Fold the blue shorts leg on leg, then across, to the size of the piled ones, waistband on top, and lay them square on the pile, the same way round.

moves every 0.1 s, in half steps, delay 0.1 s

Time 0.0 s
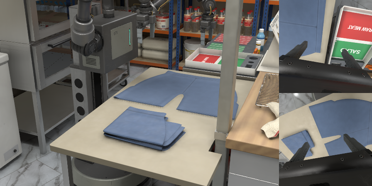C523 R507625703500600500551500586110e442544679 L595651777500600500551500586110e567573833

hold
E489499
E464498
E433496
E411495
E407495
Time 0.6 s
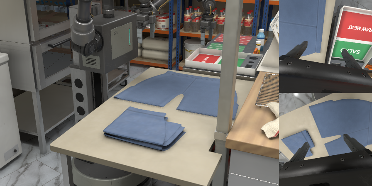C523 R507625703500600500551500586110e442544679 L595651777500600500551500586110e567573833

E426496
hold
hold
hold
hold
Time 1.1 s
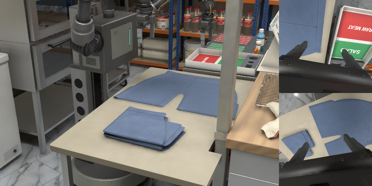C523 R507625703500600500551500586110e442544679 L595651777500600500551500586110e567573833

hold
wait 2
B497500500
B487500500
B472500500
B458500500
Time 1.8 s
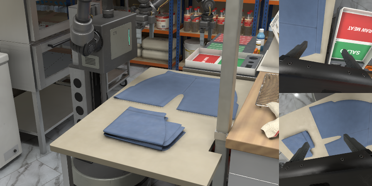C523 R505626704500600500551500586110e440544680 L593651779499600500551500586110e565573834

B448500500
B443500500
B444500500
B450500499
B459500499
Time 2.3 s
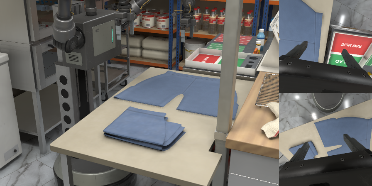C523 R478625720500600500551500586110e417544694 L567650794500600500551500586110e542572848

B473500500
B488500500
hold
hold
hold
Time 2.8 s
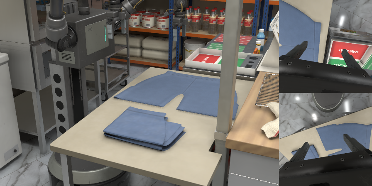C523 R471626724500600500551500586110e406544700 L559651798500600500551500586110e531573855

hold
hold
hold
hold
R502514494500508500460e510510482 L498508496500510500460
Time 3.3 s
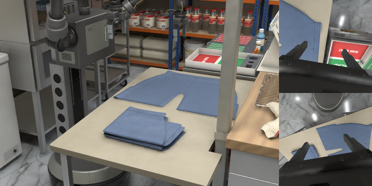C523 R470625724500600500551500586110e406544700 L559650799500600500551500586110e531572854

R499526492500518500460e520520462 L493514496500518500460
R498536490501526498460e525526451 L488520495501524498460
R499538489501528498460e526528452 L489524494501526498500
R499542486501528498460e523526459 L488526493501530498460
R499544486500530497469 L487526494498532499462
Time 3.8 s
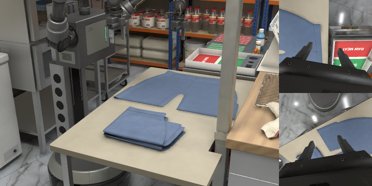C523 R470633722501600501565499576070e410549692 L557655798501600501565499576073e532573854

R499546486500532497500 L487526494498532499500
R499548486501534498500 L485528496501534498500
R499550486500536500500 L485530493501536498500
R498552483501536498500 L485532490501536498500
R498554483500538497500 L484532492500536497500
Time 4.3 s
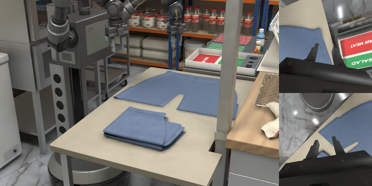C523 R470645718502600500584498554042e415554685 L553662796502600500584498554043e534576854

R498554483501538498500 L484532492500538497500
R498554483501538498500e524520483 L484530495501538498500
R498556483500538497500e524520483 L485532493501538498500e517524495
R498556483500538497500e525524485 L484532492500540500500
R500556484501538498500 L484532492500540500500
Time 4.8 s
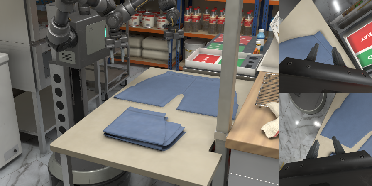C523 R470660714504600499598496520042e422561679 L549671794504600500598496520043e538581852

R500552484501538498500 L485532493500538497500
R498552483500538497500 L484532492500536497500
R498552483500536497500 L484530492501536498500
R500550484501534498500 L485528493501534498500
R500548484501532498500 L487528494501532498500
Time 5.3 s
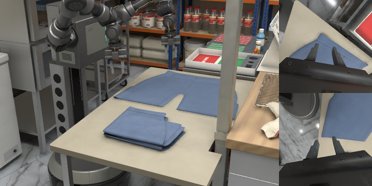C523 R470672710505600499599495491042e428567675 L546678792505600499599495491043e539584850

R499544486500532497500 L488526493498532499500
R497542487498530499500e523540475 L488524493498530499500
R497540487500528500500 L487524494500528500500
R499538489501526498500 L488522495501526498500e503504487
R499532489500522497500 L491518495501522498500
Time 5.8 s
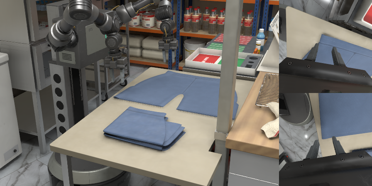C523 R470684706506600498593494463042e434578669 L542685790506600497593494463043e542587847

R498520493498514499500 L494510498500514500500
L497504500500506500500
R502500501500500500500
hold
hold
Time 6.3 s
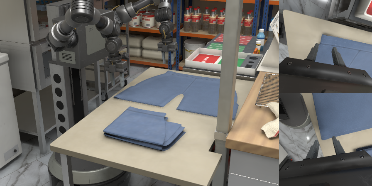C523 R469687706506600497590493457042e436580668 L542687790506600497590493457043e542588846

R500518500 L497520500
R500538500e521540486 L497538500e517536495
R500550500e528558479 L499550502e524552496
R501550498 L500550500
R500544500 L500544500
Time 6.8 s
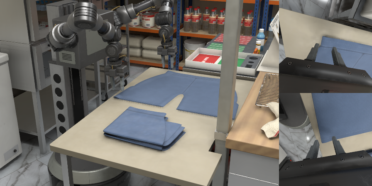C523 R470694705506600497590493458042e439586666 L541694790506600497590493457043e544593845

R499536502 L499536502
R499526502 L499526502
R500518500 L500518500
R498512499 L500512500
R498508499 L500508500
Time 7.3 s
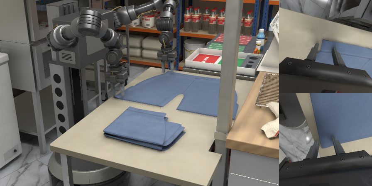C523 R470701706506600497590493458042e444594664 L541701790506600497590493457043e547600843

hold
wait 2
R500504500 L500504500
R500506500 L498508499
R500508500
hold
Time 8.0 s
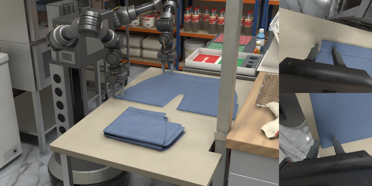C523 R469702705506600497590493458042e444595664 L541702790506600497590493457042e547601843

hold
R504506498502500504489 L504506498502500504489
R508504496504500508500 L507504495504500508500
R508502496 L507502495502500507500
hold
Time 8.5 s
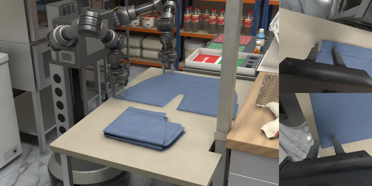C523 R470702705503600498591496458036e444596664 L542702790504600498590496457040e548601843

L500504500
hold
hold
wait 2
R505504497502500501490 L507504498502500501490
R509504495502500501490 L511504496502500501490
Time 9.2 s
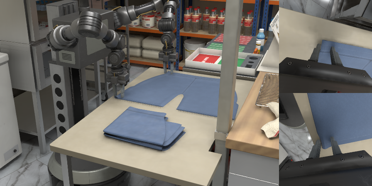C523 R470702705502600499590497458031e444596664 L542702789503600498590497457031e548601843

R509502495500500500490 L508506496502500501490
R505504497500500500494 L504506498500500500497
L503506500500500500500
R500504500
hold
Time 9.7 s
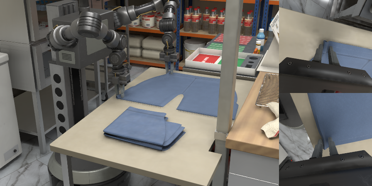C523 R472702704503600499590497457019e444596663 L543702789503600498590497457019e548602842

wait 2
R505504497499500502490 L506506499502500501491
R509504495499500502490 L511506496502500501491
R508504496500500500491 L509506495500500500491
R505504497502500501491 L504506498500500500495
R501504498502500501495 L502506501500500500495
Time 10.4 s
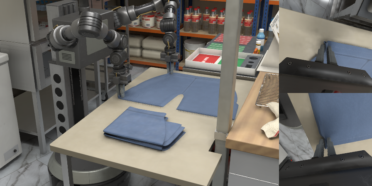C523 R473702704503600499590497457011e444596664 L545702788502600499590497457010e548602842

R501504498500500500495 L502506501
R498504499500500500495
hold
hold
R501504498 L502506501502498501490
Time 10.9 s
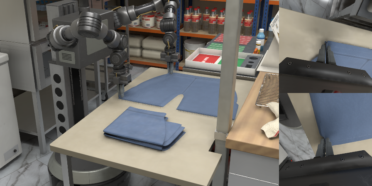C523 R473702704503600499590497457004e444596663 L545702788503600498590497457005e548602842

hold
hold
hold
R501482498 L502494501500500500500
R503458497498500499500 L503480500
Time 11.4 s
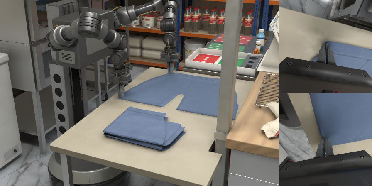C523 R473702704502600499590498457003e444596663 L545702788502600499590497457005e548602842

R507438498e476448511 L503470500500500497500
R508432499e473444514 L501464498
R511428499498500499500 L503462497500500497500
R515428494497500497500 L505464497500500497500
R523426491 L509462495e488470505
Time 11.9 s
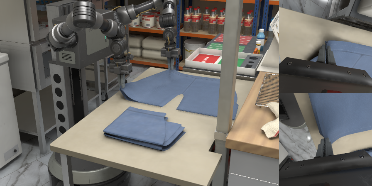C523 R476684703504600498590495457003e436583666 L546693787504600498590495457005e546596844

R527424489500500497500 L511460496500500497500e488470505
R533422485500500497500 L514458496e488472505
R538422485498500496500 L515460494498500496500e489476507
R545424483 L519460492e489476504
R551428479497500497500 L522460492
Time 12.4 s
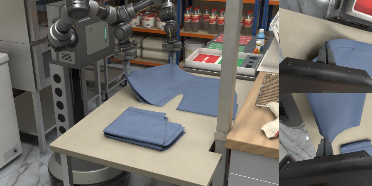C523 R483667700507600497590493457003e431575669 L549684786507600497590493457005e543591845

R556430476 L522462492498500499500
R559436476500500497500 L523464491498500496500
R560440474498500496500 L526466490
R563446474 L528468492498500496500
R564452472497500497500 L528470492
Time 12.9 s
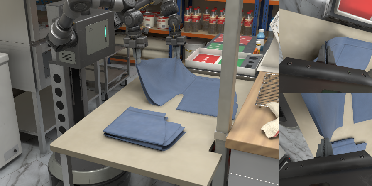C523 R498651694509600496590490457003e432568676 L555675784509600496590491457005e541586845

R566458474 L528472492
R563466474498500496500 L528476492500500497500
R559472476 L526478490
R554476475 L523482491498500496500
R548480480497500497500 L521484494
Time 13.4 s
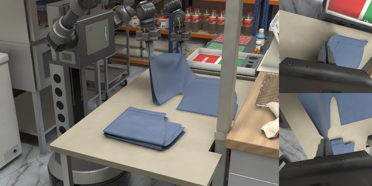C523 R513641687511599495590488458003e441567685 L562669782511599495590488457005e539583843

R533486488 L515490497
hold
hold
hold
hold
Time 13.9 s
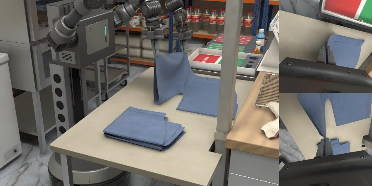C523 R519639685511599494590487458003e446568691 L564667781512599494590487457005e539583843

hold
hold
hold
hold
hold
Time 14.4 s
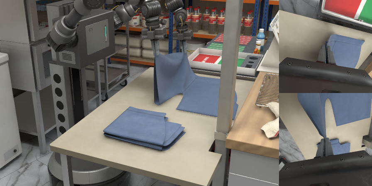C523 R519639685512599494590487458003e446568690 L564667781512599494590487457005e539583843

hold
hold
hold
hold
hold
hold
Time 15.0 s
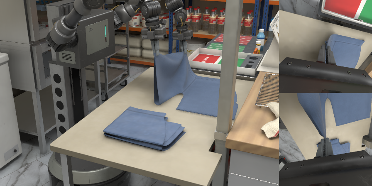C523 R519639685512599494590487458003e446568690 L564667781512599494590487457005e539583843

hold
B502500500
B511500500
B525500500
B539500500
R511508493502500501500 B549500500
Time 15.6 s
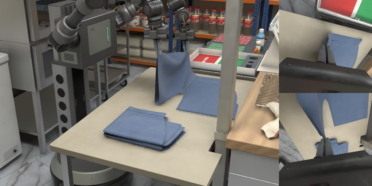C523 R526638681512599494590486458003e454568685 L572666776512599494589486458005e547583838

B556500499
B557500499
R497498500 B552500500
B544500500
B532500500
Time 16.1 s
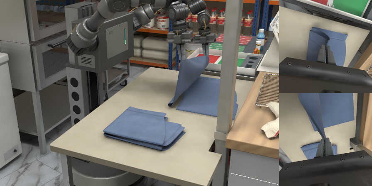C523 R550640666511599494590487458003e475568673 L596667762511599495590487457005e568583825

B517500500
hold
hold
hold
hold
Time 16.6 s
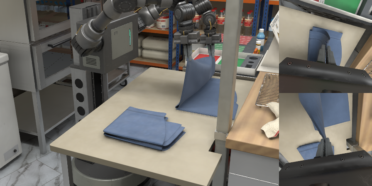C523 R555639664512599494590487458003e483568668 L600667759512599494589487457005e576583821

hold
hold
hold
hold
hold
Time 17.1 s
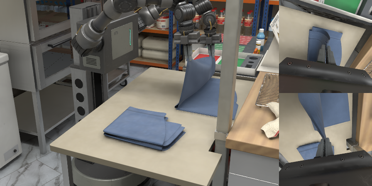C523 R555639663512599494590487458003e483568668 L601667759512599494590487457005e576583821

hold
hold
hold
hold
hold
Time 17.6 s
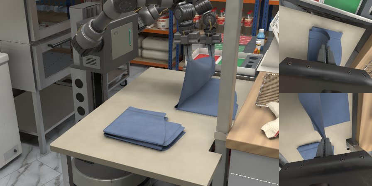C523 R555639663512599494590487458003e483568668 L601667759512599494590487457005e576583821

hold
hold
hold
hold
R516506493498500499500 L507504498502500501500
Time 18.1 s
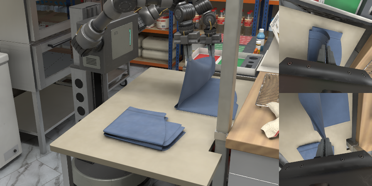C523 R555639663512599494590487458003e483568668 L601667759512599494590487457005e576583821

R534512487500500497500 L514510496502500504500
R548520480498500496500 L521516494503500505500
R552524478498500496500 L522520495502498507500
R555528477497500495500e545542508 L522518495503500505500
R555530477498500493500e548548508 L522518495502500507500
